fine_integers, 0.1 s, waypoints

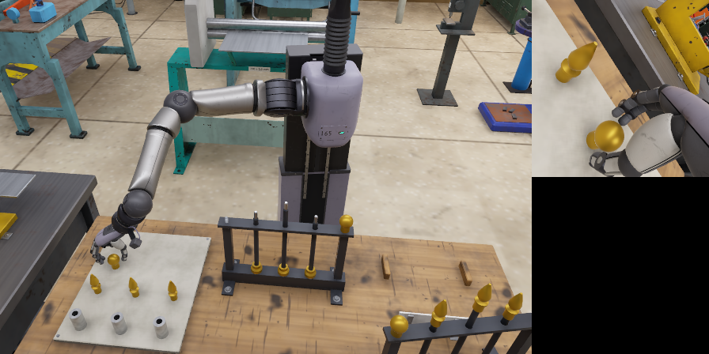R 385 -631 33, 0 0 -100, 2 -100 0, 44, tips 13 11 104, 20 68 105, 6 67 105, -8 34 55. Base. Camera 1177 -276 906, -79 6 -61, 7 100 0
38540,-63100,3298,-31405,-261,-24,4397,1262,1090,10435,1955,6775,10506,572,6718,10544,-821,3396,5509,0,0,0

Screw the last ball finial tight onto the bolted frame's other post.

38540,-63062,3318,-31428,-129,-140,3680,1262,1590,10435,1955,6275,10506,572,6218,10544,-820,3376,5481,30,23,6
